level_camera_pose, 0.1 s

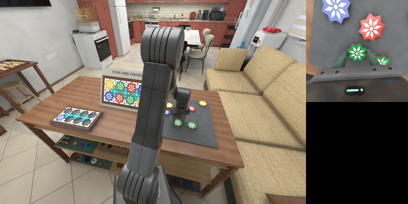R 168 606 515, 0 100 0, 95 0 31, 58. Base. Camera 633, 0 64 77, 100 0 0
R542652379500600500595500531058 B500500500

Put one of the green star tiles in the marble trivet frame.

R542649379500600500595500532048
